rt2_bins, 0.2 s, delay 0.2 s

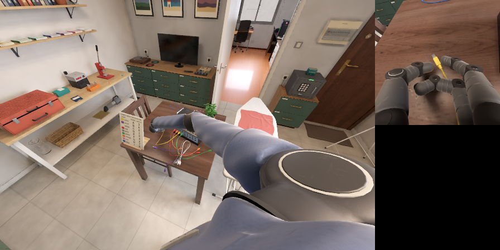R 1093 -362 770, 57 -49 -66, -77 -60 -22, 0, tips 0 -20 169, 15 17 178, -15 -25 119. Base. Camera 130 -49 1732, 61 -39 -69, -54 -84 0

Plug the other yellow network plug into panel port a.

0 131 127 128 128 129 128 254 128 128 128 128 128 128 128 128 128 128 128 128
